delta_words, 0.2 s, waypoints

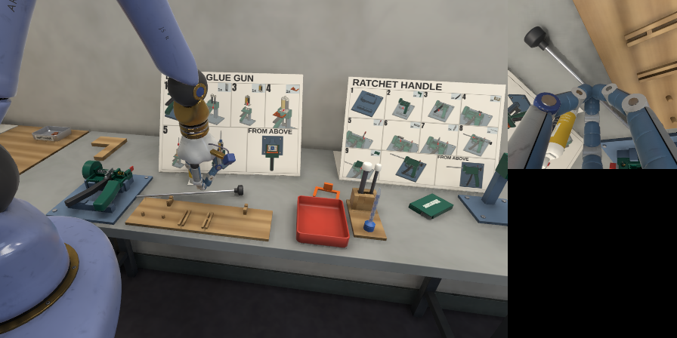R -116 388 600, 2 98 20, -90 10 -42, 0, tips 0 -8 147, 6 4 148, -6 3 148. Base. Camera 443, 1 50 86, 100 -2 0

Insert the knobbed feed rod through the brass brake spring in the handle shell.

R right 9 down 10 away 20 tipnear 7 ccw 9 open 19t500489499i509505499m490506499 B500500500
